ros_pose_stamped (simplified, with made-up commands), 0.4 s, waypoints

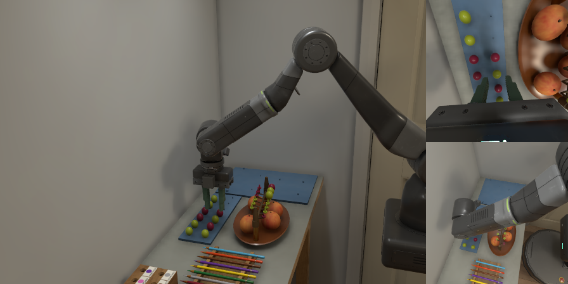R 647 99 67, 0 0 -100, -100 -1 0, 34. Camera 183 1209 703, 36 -87 -34, -93 -37 -5
pose: {position: {x: 0.6470, y: 0.0989, z: 0.0673}, orientation: {x: 0.711, y: -0.704, z: 0.001, w: 0.001}}
gripper: {position: 0.0343}

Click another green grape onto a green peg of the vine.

pose: {position: {x: 0.6476, y: 0.0979, z: 0.0252}, orientation: {x: 0.711, y: -0.703, z: 0.002, w: -0.001}}
